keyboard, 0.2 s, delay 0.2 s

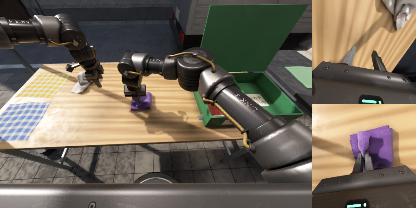R -114 532 455, -6 96 26, 100 4 9, 8. L -313 433 499, -9 96 25, -11 -26 96, 48. Base. Head 0 52. Camera 1374, 0 79 61, 100 0 0

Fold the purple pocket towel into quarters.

R> a9 r1 s9 i1 j2 z18
